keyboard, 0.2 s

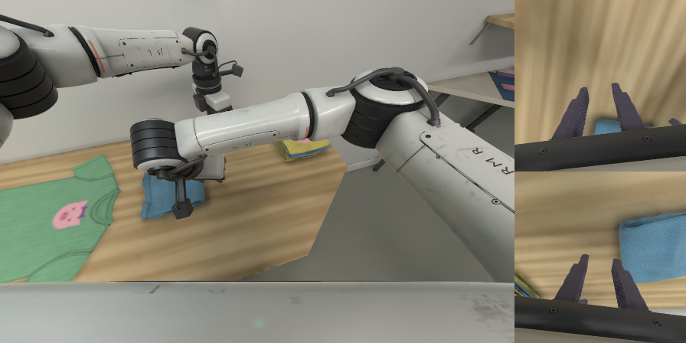R -131 404 270, 1 91 42, -100 0 1, 40. L -122 402 428, 1 100 -5, 63 -5 -78, 40. Base. Head 0 54. Camera 1265, 0 81 59, 100 0 0

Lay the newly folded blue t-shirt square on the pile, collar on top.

R> a1 f1 s5 q3 L> a7 s1 e9 l1
